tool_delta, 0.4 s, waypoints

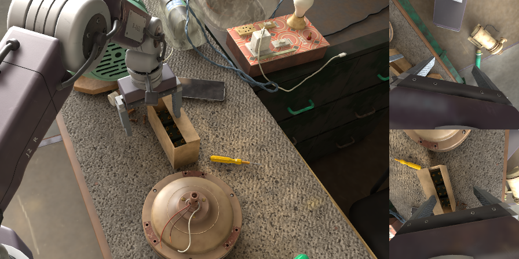R -59 720 551, 5 100 2, -90 5 -44, 110. L -436 502 530, 0 100 0, -94 0 33, 110. Camera 829, 4 81 59, 100 -5 0

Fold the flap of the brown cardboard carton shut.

R500501499500500500500 L500500500
